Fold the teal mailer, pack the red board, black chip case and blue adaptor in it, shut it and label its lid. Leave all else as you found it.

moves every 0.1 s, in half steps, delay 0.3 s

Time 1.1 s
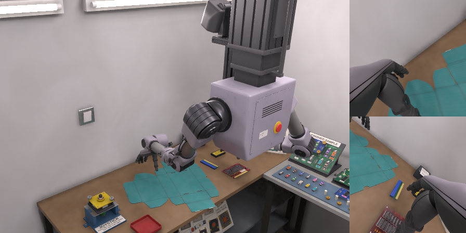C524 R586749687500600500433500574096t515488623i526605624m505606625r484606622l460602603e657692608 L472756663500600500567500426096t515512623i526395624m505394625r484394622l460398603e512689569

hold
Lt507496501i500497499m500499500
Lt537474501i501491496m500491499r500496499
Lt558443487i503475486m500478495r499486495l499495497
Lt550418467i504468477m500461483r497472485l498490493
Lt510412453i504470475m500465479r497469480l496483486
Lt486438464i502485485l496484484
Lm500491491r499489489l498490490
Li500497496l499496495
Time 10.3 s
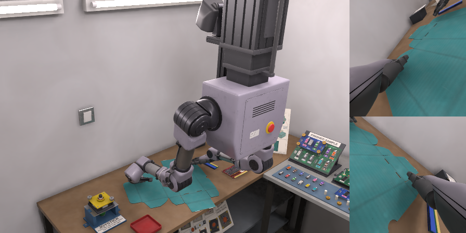C524 R549778682497600502434497575028t556604575i530640601m505653602r480644598l456619589e605707596 L460778630500600503502503400029t556396574i530359600m505347602r480355598l456380589e509701550

R500528500 L500526500
R500530500 L498528499
R500524500 L498524499
R500520500 L500522500
R500518500 L500518500
R501512498501500498500m500500501 L501512498
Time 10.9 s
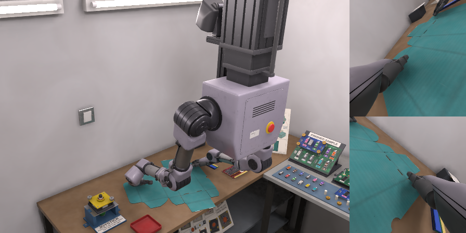C524 R549782682497600502434497575028t556604575i530640601m505653602r480644598l456619589e604707597 L460782630500600503502503400029t556396574i530359600m505347602r480355598l456380589e508701552

Ri500502497m500500501 Lm500502503
Ri500502497m500499502 Li500498497
Rm500497504 Lm500503504
Ri500502497
R501508498i500502496m500496505 L503506499i500499497m500504505
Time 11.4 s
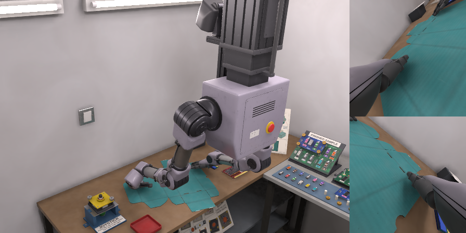C524 R549786682497600504434495575030t556604575i530642599m505656599r480644598l456619589e603707598 L459786630500600505502505400030t556396574i530358599m505345599r480355597l456380589e506700552

R503510495i500502496 L504506502i500499496m500505505
R518508478495504497500i500501496m500495505 L502506513496504500500
R536508462495506497500i500501496m500495506 L504506527494506499500i500499496m500505506
R544508451496508495500i500501497m500494506 L506506531494508499500i500500499m500505506
R546506447496508495500i500500501m500494507 L509504530494510499500i500499501
R543506444496508498500i500500502m500493508 L512504529494510499500m500506507
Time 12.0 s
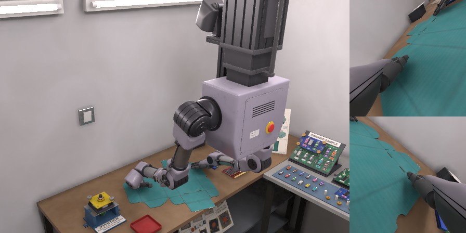C524 R550786681496600504435494576031t556604575i530644597m505656599r480645597l456619589e604707596 L459786632499600506501506400031t556396574i530357596m505345600r480355597l456380588e505700553

R541508445496508498500i500498503 L515506528496508500500i500501502m500507507
R540508442495508497500m500492508 L516506529496508500500m500507508
R538506441495508497500i500499501m500492509 L519506528494508499500m500507508
R536508440495508497500 L522506527494508499500m500507508
R532508440495508497500 L522504523494508499500m500508509e455430567
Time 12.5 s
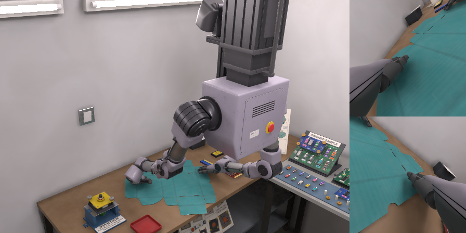C524 R559786670497600505440494580031t555604575i530644596m505656599r480645597l456620589e613707583 L460786640500600506495506400031t556396574i530355595m505345600r480355597l456380588e500693563

R521508461m500491510 L516504508494506499500e464442551
Lm500509509e482470525
R507508490m500490511r500499501 Lm500508509
Rm500489512 Lm500508509
R506506492 L507504490m500508509e505500503
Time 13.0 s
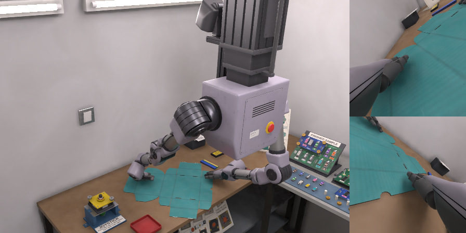C524 R567786656497600505446494584031t555604575i530643596m505656599r480645597l456620589e618704570 L464786648500600506488506401030t556396574i530357597m505345600r480355597l456380588e492681576

R506494492m500488512r500499501 L507494495494502499500m500508508e532532478
R506482492m500488512r500500501 L510482494
R506468492r500501500 L509468491m500506506
R502446496m500493507 L502444496
R499446502m500504497r500500499 L497444501m500496496
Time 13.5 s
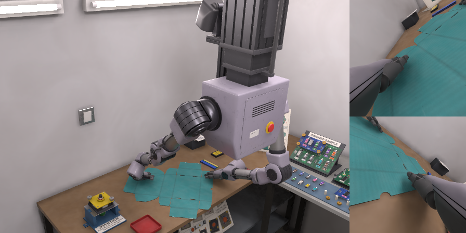C524 R567785655497600505446494584029t555604575i530643597m505653603r480644598l456620588e619704570 L464785649500600506487506401029t556396574i530357597m505348604r480355597l456380588e494685573

R499472502m500509492 L500470500m500493493
R500492500 Lm500494493
Rm500504495r500499500 Lm500497496
Rr500499500
Rm500501498r500503496 Lt502501501i500501502m500499500l499498497
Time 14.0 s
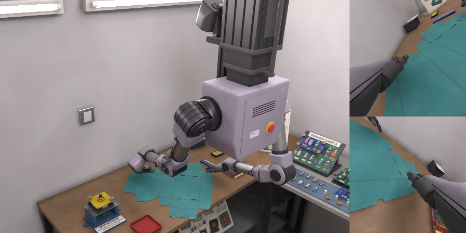C524 R568775655498600503446496584026t555604575i530643597m505647609r480644599l456620588e621702566 L465774647500600504487504401027t556396574i530357597m505352607r480355597l456380588e505693565

Lt517516510i499508510m500514512r501507507
Lt522544528i498517517m500568523r504542523l504516512
Lt503573543i496532524m500602493r508587508l512556514
Lt462589542i497525517m500587457r508593465l516579487
Lt446573524i498521511m500542451r504559446l512562462
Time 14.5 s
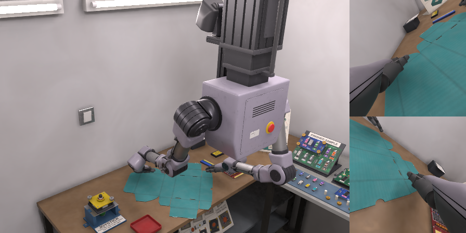C524 R568774654498600502446497584029t555604575i530643597m505653602r480641602l456620588e621702566 L465774647500600504487504401031t561399576i530359599m505349605r480357599l456380588e505693565

Lt457544506m500509474l505527462
Lt475522497m500501493
Lt488510497l500501494
Rt502499500i500499501m500500501 Lt493504498l500500495
Rt517484509i499492509m500481515r500499501
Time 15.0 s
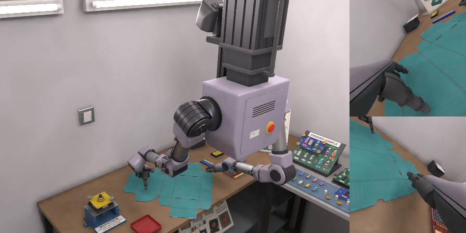C524 R568774654498600503446497584029t555604575i530643597m505653602r480642602l456620588e621702566 L465774647500600504487504401063t528503626i526394624m505456576r489460569l473462568e505693565

Rt522455528i497480519m500434523r504459520l504484511
Rt504426543i497471522m500400493r508414505l512444514 Lt499501500
Rt462410542i497472518m500415456r508406464l516421486
Rt441424523i498480510m500457451r504443444l512438462
Rl505473462
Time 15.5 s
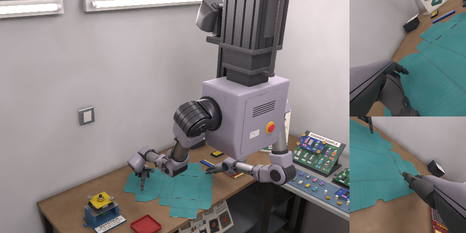C524 R568774654498600503446497584028t571589584i529635606m505628620r481633610l457617591e621702566 L465774647500600504487504401071t516512623i526395625m505456575r489460566l473463559e505693565

Rt476480497
Rt491493498l500499494
Rl500500496
hold
Rl500501498
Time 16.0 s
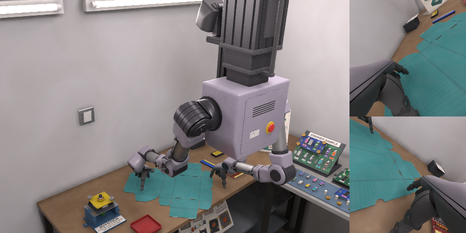C524 R568774654498600503446497584069t519490624i526605624m505543575r489540567l473537564e621702566 L465774647500600504487504401073t515513623i526395625m505456575r489460566l473463559e505693565

R488494505500494500500t499503501i499493501 L490484493501504498500t500491502i500503501
R464482517499480502500t500506501i499489501 L474448477501516494500t500488502i499506501
R443472526499470502500t500509501i499488501 L460418465502524492500t500486501i499509501
R439470529499466502500t500510500i499489497 L456410463505526491500t500488497i499510500
R443470526498464504500t500510499i499490493 L459412462505526491500t500490492i499510498
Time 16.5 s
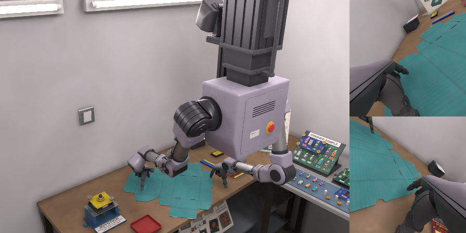C524 R568774655498600503444497583070t515488623i526603625m505543575r489540566l473537560e620703567 L464773647501600504486504401071t515511623i526396625m505456575r489460566l473463559e505694565

R442468528498464504500t500511494i499490488 L459410462503526490500t500490488i499510493
R439468529498464504500t500511489i499491487 L464424470503522490500t500491487i499510489
R439468529498466504500t500511486i500496493 L481460485501512494500t500496493i499509486
R442468528496466503500t500504493i500497496 Lt500497495i500504493
R444468529496464503500t500504495 Lt500499499i500502497
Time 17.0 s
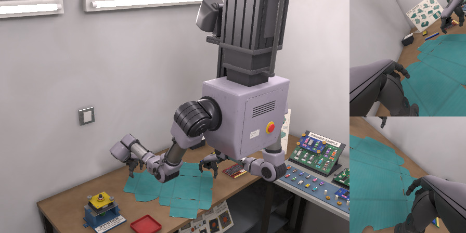C524 R552766662495600501421496561043t515504623i524583618m505543575r489540566l473538560e614706579 L454749637509599506464509407041t515490617i524413624m505456575r489460566l473463559e495695557

R442470528498466504500t500502501i500496498m500500499 Lt500495498i500503501m500500499r500500499
R439470529498466504500t500500499i500500499 Lt500499500i500501499m500500499r500499500
R440470527498466504500t500501498i500501500 Lt500498500i500502498
R442468528498466504500 Lt500502500i500500498m500500501r500500501
R440468527498466504500 Lm500500501
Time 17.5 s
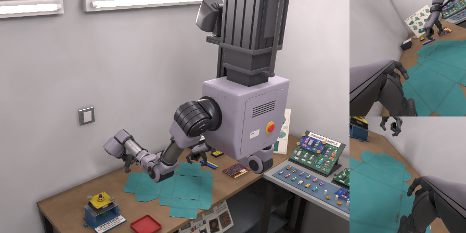C524 R537758669493600497406495535030t515515610i524577610m505543575r489540566l473538560e603707597 L452744635512599506459510409031t515484609i524422612m505456574r489460566l473463559e491694556

R439468529499464502500
R440468527497464501500
R440470527496466503500
R451476524498472504500
R476486512
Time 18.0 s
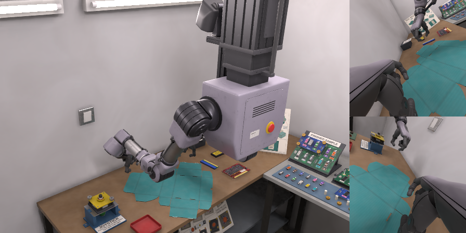C524 R519749678493599493400492499029t516516608i524577609m505543574r489540566l473538560e588702615 L452745635512599506460510409030t515484608i524423610m505456575r489460567l473463559e491694556

hold
hold
hold
L498500499 B500498502
B501491509
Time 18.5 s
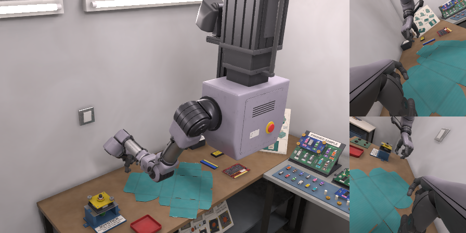C524 R509744682493599490403491480029t516516608i524577609m505543574r489540566l473538560e578694626 L451744635512599506460510409030t515484608i524423610m505456575r489460567l473463559e491694556

B502481521
B503471533
B504462542
L502500501 B506453551
B507446559
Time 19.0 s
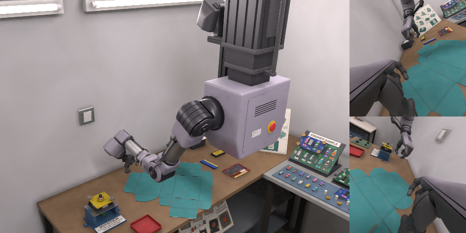C524 R508744683493599490403491477029t516516608i524577609m505543574r489540566l473538560e578695629 L451745634512599506462510408030t515484608i524423610m505456575r489460567l473463559e493694556

B508441566
B509436571
B509435572
B509434573
B509435572
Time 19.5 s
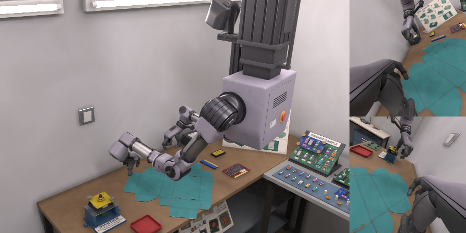C524 R499744688495599489410491458029t516516608i524577609m505543574r489540566l473538560e579695650 L454745629510599509482510402030t515484608i524423610m505456575r489460567l473463559e510694561

B509437570
B509441566
B507448557
B506455549
B504464540
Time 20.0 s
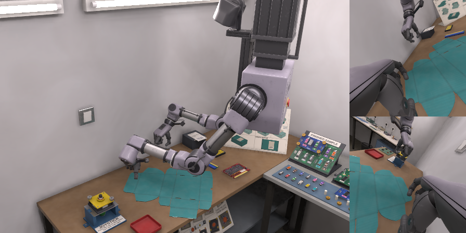C524 R487744691498599488423491437029t516516608i524577609m505543574r489540566l473538560e573695677 L458745623508599511507510401030t515484608i524423610m505456575r489460567l473463559e532694573

B503473531
B502482520
B501493508
hold
hold
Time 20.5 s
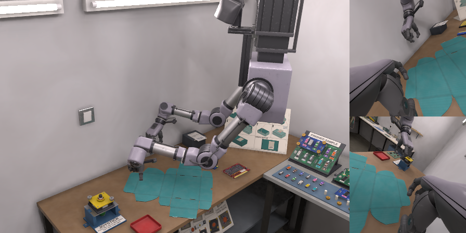C524 R477744693501599488437491423029t516516608i524577609m505543574r489540566l473538560e565695693 L462745620506599512527511404030t515484608i524423610m505456575r489460567l473463559e543694584

hold
hold
hold
hold
R500508500e500508500 L500508500e500508500
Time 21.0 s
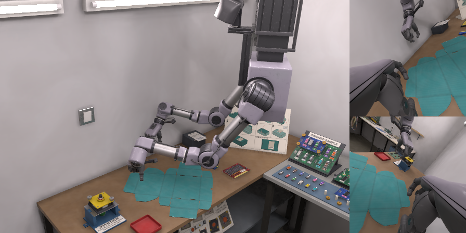C524 R476744692501599488438491422029t516516608i524577609m505543574r489540566l473538560e564695694 L463745619505599512528510405030t515484608i524423610m505456575r489460567l473463559e543694584

R500520500e500520500 L500520500e500520500
R500534500e500534500 L500534500e500534500
R500546500e500542500 L500546500e500542500
R500552500e500542500 L500552500e500542500
R500550500e500542500 L500550500e500542500
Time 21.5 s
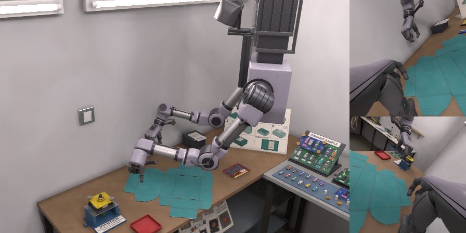C524 R476747692501599488438491422029t516516608i524577609m505543574r489540566l473538560e564697694 L463748619505599512528510405030t515484608i524423610m505456575r489460567l473463559e543696584

R500540500e500540500 L500540500e500542500
R500540500e500542500 L500540500e500542500
R500540500e500540500 L500540500e500540500
R500542500e500540500 L500542500e500542500
R500538500e500542500 L500540500e500542500
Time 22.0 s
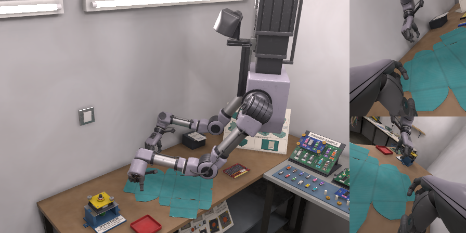C524 R476759692501599488438491422029t516516608i524577609m505543574r489540566l473538560e564708695 L462760619505599512528510405030t515484608i524423610m505456575r489460567l473463559e543708585

R500534500e500542500 L500536500e502542501
R500524500e502538501 L500524500e503538499
R500510500
L500500500
hold
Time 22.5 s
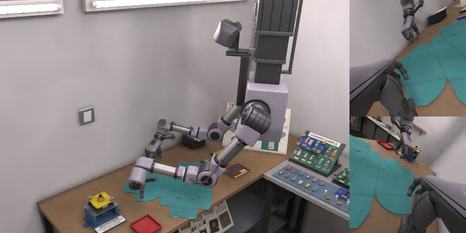C524 R476771692501599488438491422029t516516608i524577609m505543574r489540566l473538560e564720695 L462771619505599512528510405030t515484608i524423610m505456575r489460567l473463559e543719585

hold
hold
R488506493500492500500 L498506499
R474512489498484499500 L495510497
R469514486497480501500 L491510495
R471512487499482502500 L493510496
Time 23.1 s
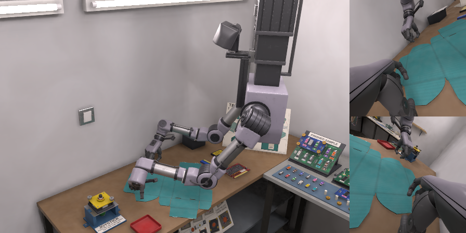C524 R476771692501599488438491422029t516516608i524577609m505543574r489540566l473538560e564722695 L463772619506599512528510405030t515484608i524423610m505456575r489460567l473463559e544722585

R484508492500488500500 L498508499
R495502497500496500500
hold
hold
hold
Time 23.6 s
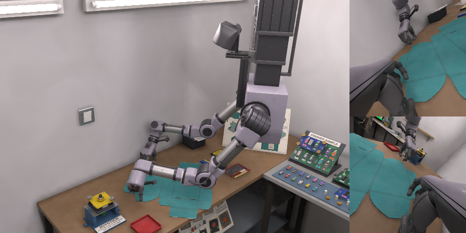C524 R470774690502599487450490414029t516516608i524577609m505543574r489540566l473538560e552713695 L461774619506599512528510405030t515484608i524423610m505456575r489460567l473463559e542721584

hold
R501500498
hold
hold
hold
R500522500 L500520500
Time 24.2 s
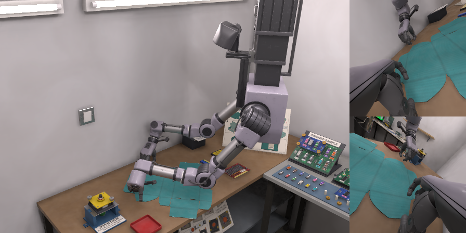C524 R470774689502599487451490414029t516516608i524577609m505543574r489540566l473538560e553713695 L461774619505599512528510405030t515484608i524423610m505456575r489460567l473463559e542721584

R500540500 L500538500
R500536500 L501536498
R498520499 L500522500
R498510499 L500512500
hold
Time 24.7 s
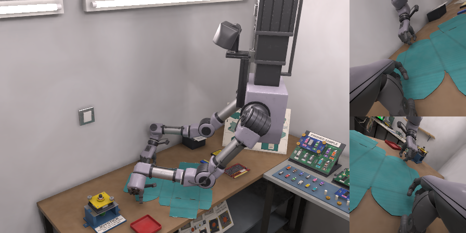C524 R470780689503599487451490414029t516516608i524577609m505543574r489540566l473538560e551712695 L461779619506599512528510405030t515484608i524423610m505456575r489460567l473463559e541720584

R502502501
hold
R501502498 L501502503
R499502488 L502502513
R498500478t500499501 L503500520
R499496484 L503496515
R500492487 L503492511t500498500
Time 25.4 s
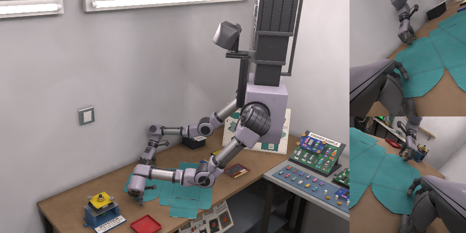C524 R469781689502599487451490414029t516516608i524577609m505543574r489540566l473538560e550711695 L461781619505599512528510405030t516484608i524423610m505456575r489460567l473463559e541720584

R501488489 L502488510
R498482490t502504498 L502482510t502496499
R498480487 L501478512t503495498
R497476485t503505497 L501476516t504495498
R498474478t503506497 L502472522t504494497
